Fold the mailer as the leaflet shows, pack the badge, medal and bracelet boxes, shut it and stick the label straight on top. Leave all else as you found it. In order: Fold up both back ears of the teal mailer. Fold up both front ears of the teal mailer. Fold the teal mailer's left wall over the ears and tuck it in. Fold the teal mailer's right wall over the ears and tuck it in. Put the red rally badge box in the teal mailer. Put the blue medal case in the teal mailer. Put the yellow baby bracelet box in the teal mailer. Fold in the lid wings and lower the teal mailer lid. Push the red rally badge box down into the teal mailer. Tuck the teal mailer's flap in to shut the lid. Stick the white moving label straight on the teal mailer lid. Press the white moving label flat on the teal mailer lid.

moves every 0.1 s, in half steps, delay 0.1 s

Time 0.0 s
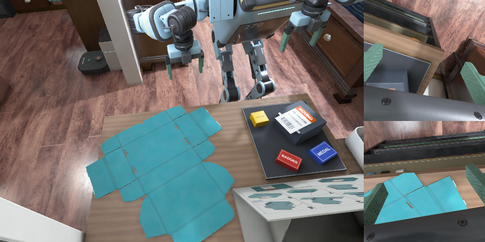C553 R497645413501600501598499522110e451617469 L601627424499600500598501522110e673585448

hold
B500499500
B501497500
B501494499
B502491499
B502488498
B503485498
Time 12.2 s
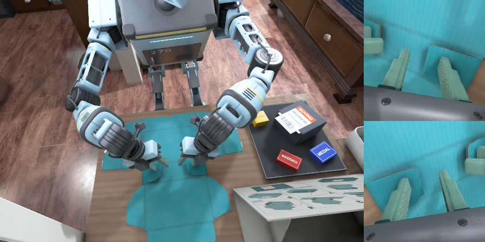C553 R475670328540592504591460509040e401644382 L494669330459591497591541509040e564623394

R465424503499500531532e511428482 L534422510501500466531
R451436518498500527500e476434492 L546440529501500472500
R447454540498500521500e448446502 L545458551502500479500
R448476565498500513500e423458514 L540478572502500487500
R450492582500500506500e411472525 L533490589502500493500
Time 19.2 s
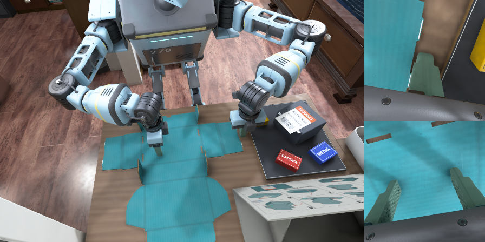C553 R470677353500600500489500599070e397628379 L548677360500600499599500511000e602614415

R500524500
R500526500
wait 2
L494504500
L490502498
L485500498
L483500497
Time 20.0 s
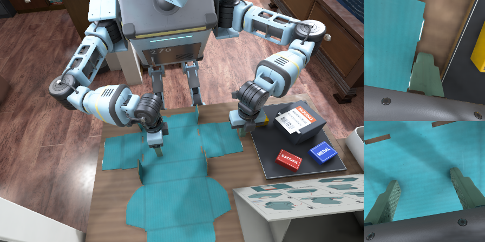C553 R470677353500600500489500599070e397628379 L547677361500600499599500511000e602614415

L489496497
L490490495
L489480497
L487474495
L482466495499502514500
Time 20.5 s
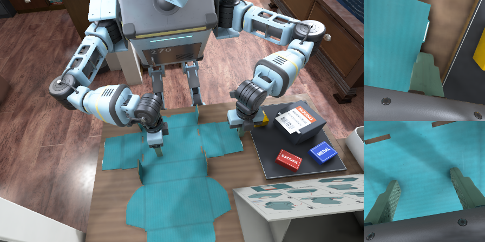C553 R470677353500600500489500599070e397628379 L546675361501600500599499512000e601613414

L473460495498502527500
L463460493496500534500
L458468493497500538500
L452484492497500541500
L455502493496500539500
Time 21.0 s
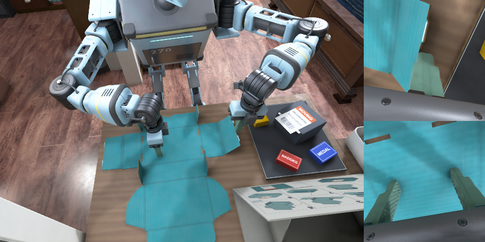C553 R470677353500600500489500599070e397628379 L541665360480598498597520511000e604613417

L463512493497500530500
L468516495498500518500
L459490494498500504500
L447460492500500492500e463464463
L430448489502500485500
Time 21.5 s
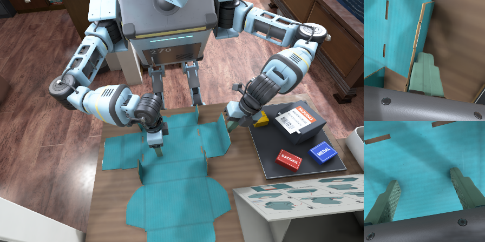C553 R470677353500600500489500599070e397628379 L531665359460591495591540510000e605618418

L418454488502500479500
L409472487502500476500
L411484487502500476500
L454464491502500473500
L499432496502500473500e451438488
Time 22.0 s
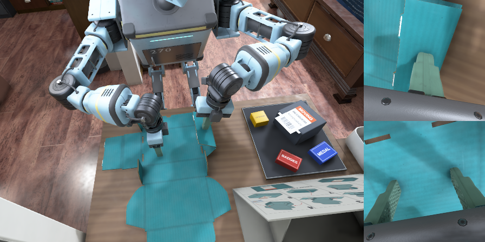C553 R470677353500600500489500599070e398628379 L509655356478597498597523511000e584607402

Re497504500 L511416498502500473500e456430497
R497520500499500501510 L500426497504500475500
R483492499 L475468493503500483500
R465458500 L452512492
R453424505499500499500 L431540493499500499500
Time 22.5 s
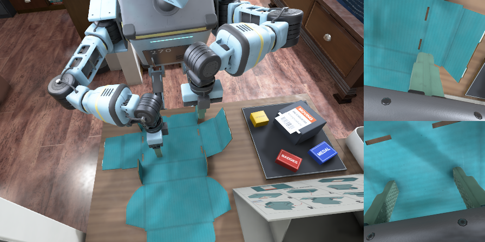C553 R469677353499600501489499599080e396627379 L507639356499600500599501511000e570593399

R447412516 L420552493497500500540
R442418535 L424570491500500500540
R446432553e444464525 L438586492500500500540
R462460576e445476526 L461596496499500501540
R475488594 L477596499499500501540
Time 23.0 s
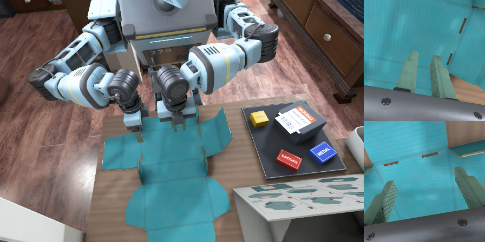C553 R453655361500600500489500599080e380616385 L487657353501600500599499511033e553603393

R485526587 L492586500500500500540
R490556566 L496566498500500500540
R494568538 L499548499499500501535
R498560513 L500536500
R501538501 L501530501
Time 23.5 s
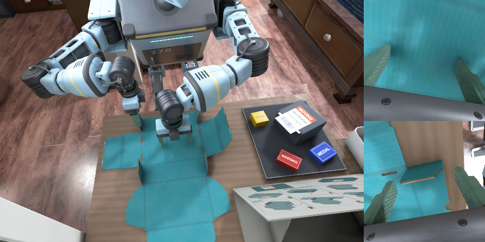C553 R450664378500600500489500599080e374621388 L485675353500600500599500512098e552612392

L501534501
L501536501
hold
R499502496
hold
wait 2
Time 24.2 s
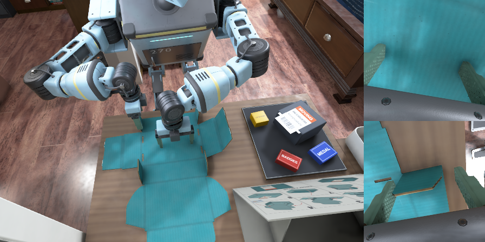C553 R450668379500600500489500599080e374624388 L485676353499600499599501512103e552613392

R500502494
R499502493
hold
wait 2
R498506483
R496508469
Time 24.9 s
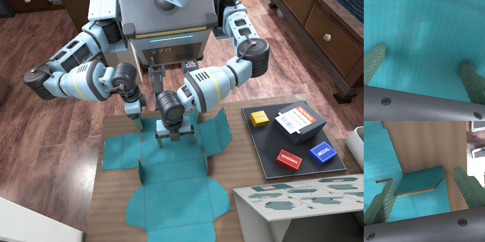C553 R450669378500600500489500599080e374624389 L485676353499600499599501512103e552613392

R497500470
R502488476
R505474468
R507468455
R508470444e520476487 L501536501
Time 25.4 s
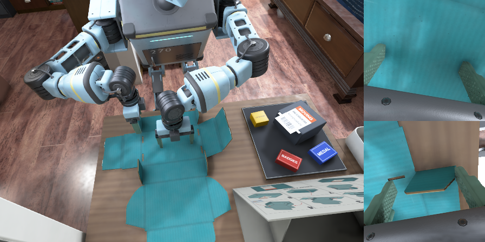C553 R450666372500600501488499599082e375623388 L485676353499600499599501512103e552613392

R507478437 Le496508498
R507490431
R508504430
R508518435
R506528445
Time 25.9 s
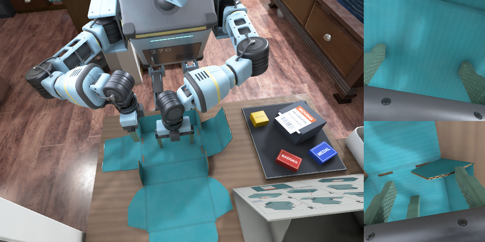C553 R453660356500600502489498599081e383619383 L485676353499600499599501512103e552612392

R505530455
R503522462
R501492475503500500500
R499460479510500502529e522472491
R503450459514500501500e540450485
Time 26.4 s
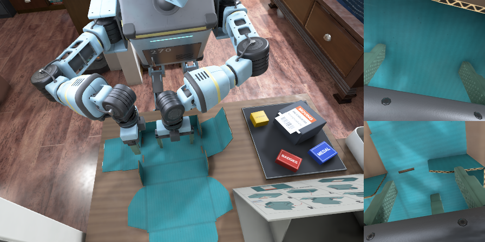C553 R453659347499600505489495599080e388617381 L485676353499600499599501512103e552612392

R507462437518500502500e557454482
R507482425518500502500e574458480
R508496427515500502500e578474485
R507512437511500500500e574494486
R505546455507500502500e556518489
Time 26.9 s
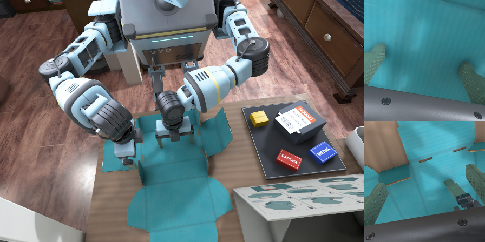C553 R455652331498598520489480597109e407609377 L485676353499600499599501512103e552612392

R501566469504500502500e534528496
R499566484e511528498
R500548494
R500526497
hold
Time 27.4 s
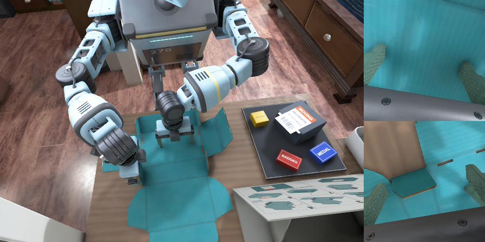C553 R456665327497597523489477597109e411614376 L485676353499600499599501512103e552612392

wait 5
R500504497
hold
hold
hold
R504510504
R508514514
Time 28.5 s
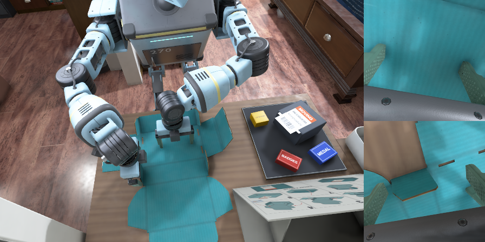C553 R456666327497597522489477597109e410615376 L485676353499600499599501512103e552612392

R505506517
R501490516
R496480523
R495472532
R494474544
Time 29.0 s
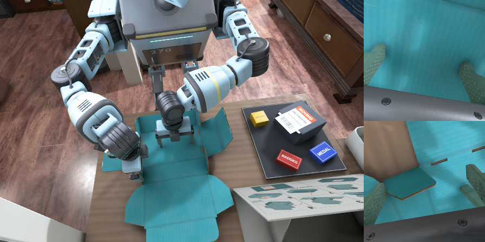C553 R457664331498598521489479597110e406614376 L485676353499600499599501512103e552612392

R495478554
R492486562506498500500
R492496565e454498512
R492506562e461500511
R494512558e468504510
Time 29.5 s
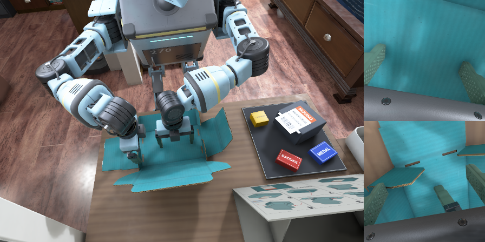C553 R455657346498598520489480597110e392612380 L485676353499600499599501511103e552612392

R494514552
R495512548
R497510530
R498506510
hold
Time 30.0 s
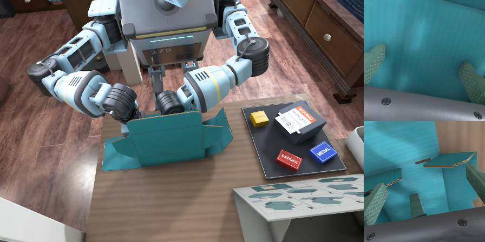C553 R454659357497598521489479597110e387613382 L485676353499600499599501511103e552612392

hold
R494506497503492497500
R492508497500484497500
R493514498493488498500
R497520497487496498500
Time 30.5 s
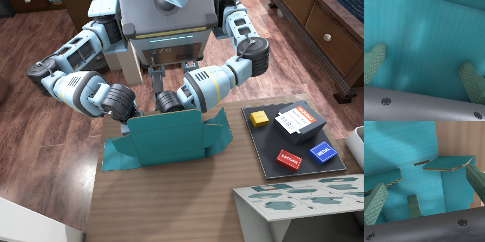C553 R453659357497598520482480596109e386614382 L485676353499600499599501511103e552612392

R502518487
R504514477503500500479
R507518469500500500500
R505526468492500500460
R504534469486500499460
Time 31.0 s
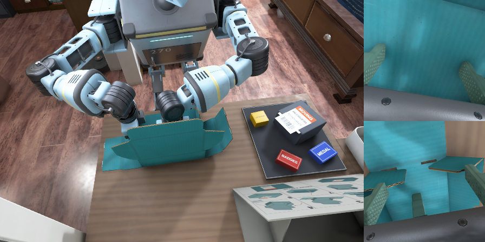C553 R454659354499599511481489598107e386613382 L485676353499600498599501511103e551612392

R502540473483500499460
R505540482480498499460
R505536487482500498460e484508506
R502532493487500498472e488504505 L503536500
R499524496
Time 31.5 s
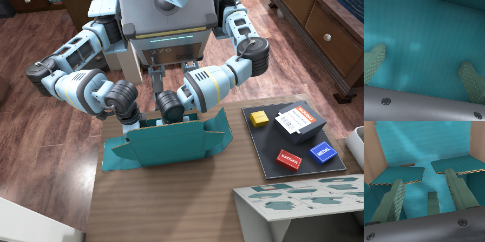C553 R455661349500600497480503598049e385614382 L485676353499600499599501511103e552612392

R499516496
hold
hold
R499514496485502498505
R500510494472502496500
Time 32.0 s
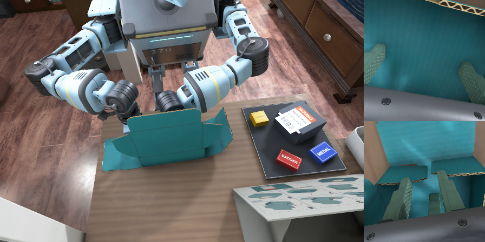C553 R455662348501599489480511597037e383614383 L485676353499600499599501511103e552612392

R499510496480500496500
hold
hold
hold
hold
R497518500515500502500
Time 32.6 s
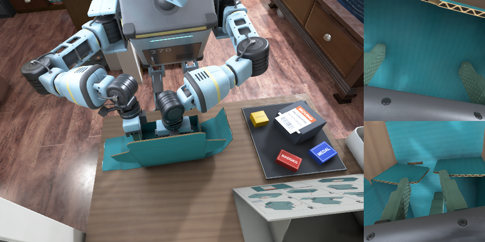C553 R455662348503598480481520596040e381614385 L485676353499600499599501511103e552612392

R497520503530500505493
R497522506535500506500
R498520504534500504500
R499520501523500501500
hold
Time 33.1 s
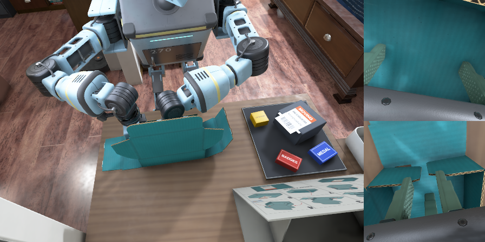C553 R455662350500600505480495598032e386614382 L485676353499600499599501511103e552612392

hold
R497518494501500501500 L504502502503500503500
L506466500501500507500
L510428499498500513500
L517408501495500515460
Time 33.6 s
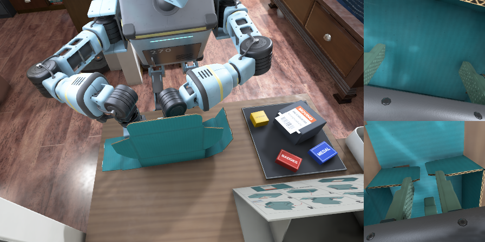C553 R455662350500600505480495598032e386614382 L486668354494600499599506511104e556608392

L538416503495500515460
L561430504497500514460
L578444504498500513460
L583452507498500513460
L587462509497500514460e592492543
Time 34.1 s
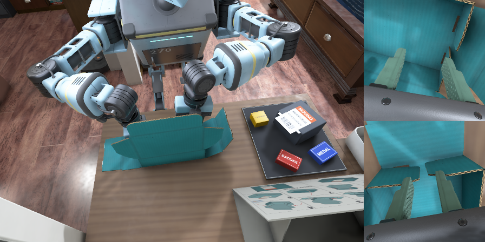C553 R455662350500600505480495598032e386614382 L503650356481598494598519511037e578602400

L592472508497500514463
L595488508498498513500
L595498508498498513500
L595504508498500513500
L592512508498500513500
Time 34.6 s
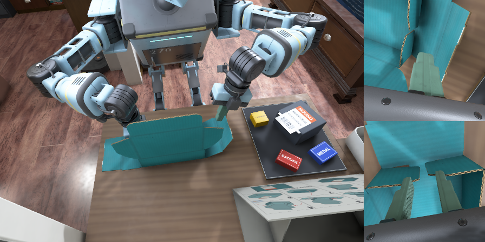C553 R455662350500600505480495598032e386614382 L526645358470595491595531511000e597605412

L568540505497500514500e555532553
Re500502500 L540568502495500513500e540536540
L509586498498500510500e518544519
L486584494498500507500e501538499
L465568492498498504500
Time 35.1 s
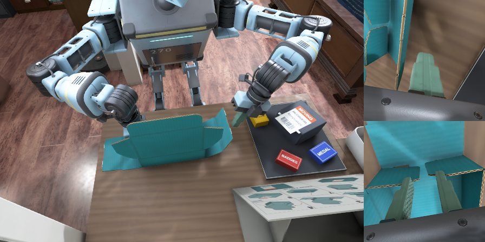C553 R455662350500600505480495598031e386614382 L537662359459591488590542509000e610616424

L458538490499496501522
L462494486489492502500
L468468486479488503540
L465460483474486505528
L454468480474488502537
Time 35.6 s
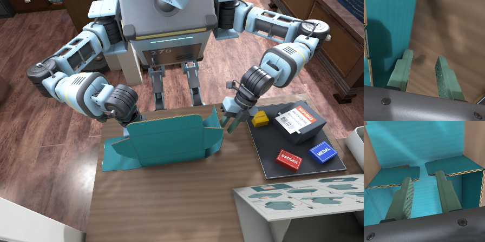C553 R455662350500600505480495598032e386614382 L527661356459587472588546511046e608616421

L439484478473486500500
L427498477472486499500
L416502477472486496500e448496450
L416502477473486495485e438496445
L440514485479490484500
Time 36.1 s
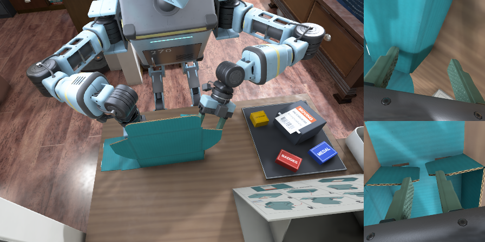C553 R455662350500600505480495598032e386614382 L510658351465578449588546510069e601615414

L475532493487492471500
L493536495491494464500
L500540497496496460500
L510540499500498462500
L518536499503500462460
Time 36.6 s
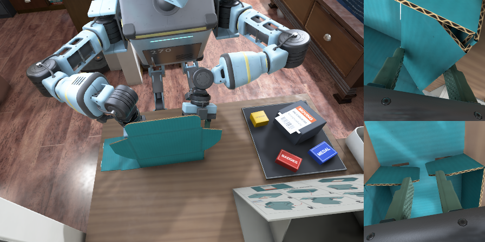C553 R455662350500600505480495598032e386614382 L505667350493579440598518512054e583613401

L523520501506500462460
L523504501506500465460
L520498501504500477500
L510500499502500490500
hold
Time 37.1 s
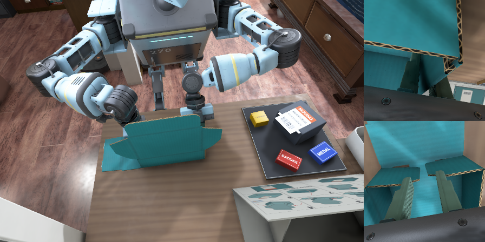C553 R455662350500600505480495598032e386614382 L508669351510581442599496511012e577610398

hold
hold
hold
hold
hold
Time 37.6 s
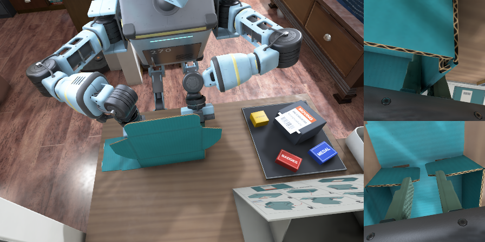C553 R455662350500600505480495598032e386614382 L509669351509581442599496511009e577610398

L501504499500496494507
L501516499
L501528499
L500534497
L500542497
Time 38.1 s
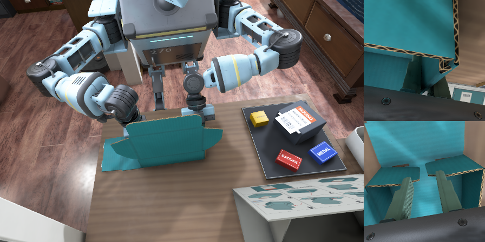C553 R455662350500600505480495598032e386614382 L509670351509581442599497511009e577611399

L500550497
L500544497502500493510
L503540497502500487508
L507532496501498480509
L506530495498498483500
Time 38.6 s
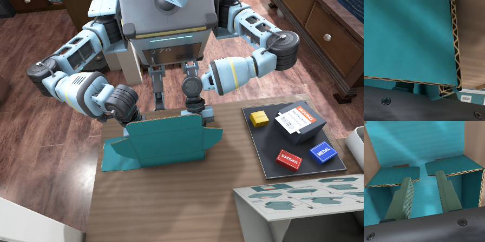C553 R455662350500600505480495598032e386614382 L510674351515582445599490511023e575612397

hold
hold
L500524494494498497506
L502498496493498504500
L503466497493498510500e521476511
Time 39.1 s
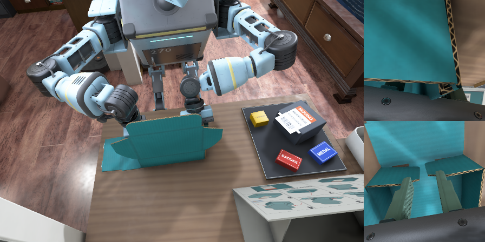C553 R455662350500600505480495598032e386614382 L510673351516583446599488511036e574611397

L500442503504498513500
L493430510519498512500
L488432514528498512500
L490436512528498512500
L494460508518500508500
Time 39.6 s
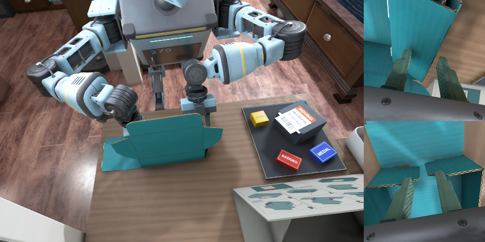C553 R455662350500600505480495598032e386614382 L508656354505592460599499512036e578603400

hold
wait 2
L499502499
hold
L499504496
hold
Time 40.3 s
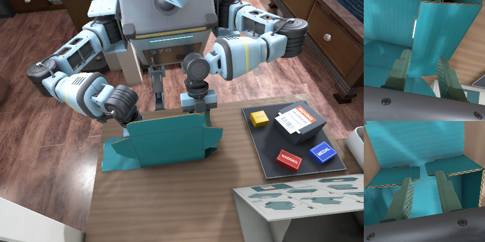C553 R455662350500600505480495598032e386614382 L508654355504593463599500512036e578602400

hold
hold
hold
L510490496497498514500
L520480495493498531516
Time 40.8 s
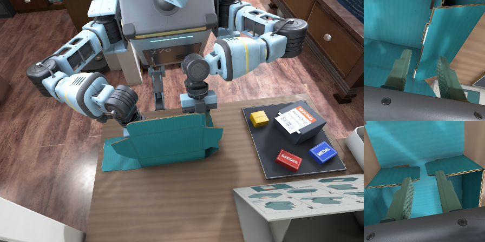C553 R455662350500600505480495598032e386614382 L508655355504593463599500512036e578602400

L538490497491498538500
L547506498491500538534
L538522494493500537500
L520532492492498535512
L498530491490498534500
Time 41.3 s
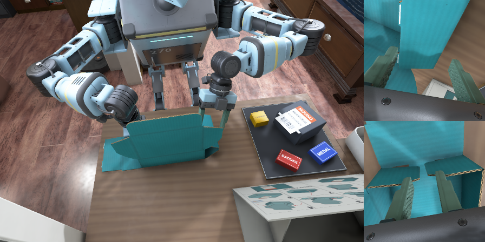C553 R455662350500600505480495598032e386614382 L517654354476587456594532512072e599611412

L483524491492498529500
L468514489492498515500
L457506486493496501488
L447502484492494494500e456492459
L450504484490494490479
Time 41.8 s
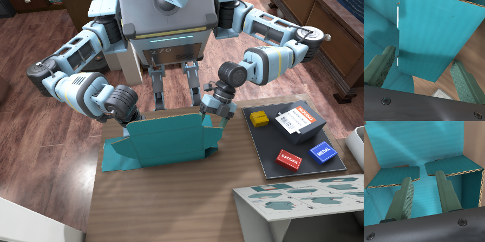C553 R455662350500600505480495598032e386614382 L510659351462577448586549511069e599619412

L464518490489494480500
L482530495490494468500
R496514498 L492536497493496463500
R496512498 L497538497496498463500
R496512498 L507540499500498462500
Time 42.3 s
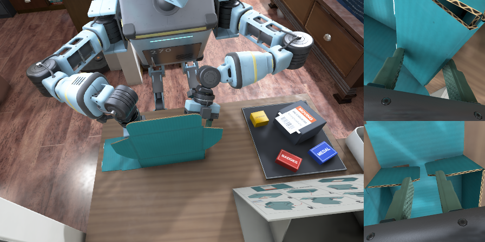C553 R455662350500600505480495598032e386614382 L504664350485579440595527511054e585617402

L517538501503498462460
L523522501504500463460
L525504501506500465460
L517496501504500477469
hold
